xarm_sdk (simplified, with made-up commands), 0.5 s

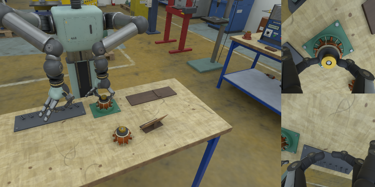R 605 -210 155, 0 0 -100, 44 -90 0, 15, tips 0 -17 129, 23 103 129, 0 15 130, -23 103 129. L 491 24 82, 1 0 -100, 62 78 0, 40, tips 0 30 129, 23 -100 131, 0 -28 131, -23 -102 129. Base. Camera 1402 -196 771, -73 38 -57, 43 90 5
right.set_servo_cartesian([604.6, -210.3, 155.1, 179.9, 0.2, 26.1])
right.set_gripper_position(102)
right.move_thumb(0.0, -17.4, 128.5)
right.move_index(23.0, 102.9, 128.7)
right.move_middle(0.0, 15.5, 130.4)
right.move_ring(-23.0, 102.7, 129.2)
left.set_servo_cartesian([491.1, 24.5, 81.8, 179.7, 0.3, 141.6])
left.set_gripper_position(267)
left.move_thumb(0.0, 29.6, 128.6)
left.move_index(23.0, -100.3, 131.3)
left.move_middle(0.0, -27.8, 130.7)
left.move_ring(-23.0, -102.2, 129.3)
base.move(0.0, 0.0, 0.0)

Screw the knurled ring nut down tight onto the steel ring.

right.set_servo_cartesian([604.7, -210.0, 155.3, 179.8, 0.2, 26.1])
right.move_thumb(0.0, -17.3, 128.6)
right.move_index(23.0, 102.8, 128.8)
right.move_middle(0.0, 15.6, 130.3)
right.move_ring(-23.0, 102.7, 129.4)
left.set_servo_cartesian([492.4, 24.7, 81.9, 180.1, 0.4, 209.3])
left.set_gripper_position(265)
left.move_thumb(0.0, 29.4, 128.6)
left.move_index(23.0, -103.3, 128.3)
left.move_middle(0.0, -27.1, 130.8)
left.move_ring(-23.0, -101.8, 129.5)
base.move(0.1, 0.1, 0.0)
